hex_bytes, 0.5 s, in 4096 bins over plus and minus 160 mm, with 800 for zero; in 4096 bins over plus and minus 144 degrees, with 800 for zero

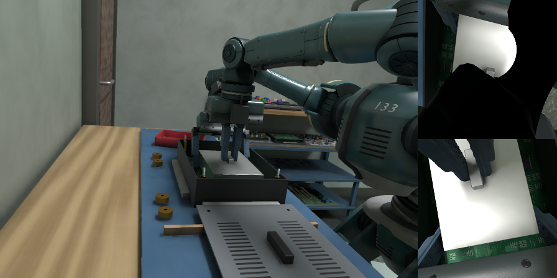R 52 233 697, 9 89 -44, -98 -1 -22, 109. L 63 190 637, 0 100 0, 98 0 22, 11. Base. Camera 272, 2 24 97, 100 -10 0

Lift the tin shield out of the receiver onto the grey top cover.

8008008008008008000077AD7FD682800800800FF6800800800
